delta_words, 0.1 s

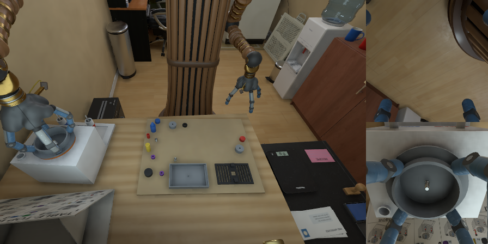R -445 509 346, 0 100 0, 69 0 -73, 98, tips 0 -59 178, 59 0 178, -1 59 178, -59 0 178. L 422 740 841, 11 99 0, -97 10 -22, 195, tips 0 110 179, 110 0 179, 0 -110 179, -110 0 179. Base. Camera 1492, 3 76 65, 100 -4 0

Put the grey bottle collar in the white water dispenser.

R right 0 tipaway 0 open 6t500497500i503500500m500503500r496500500 L right 0 B500500500
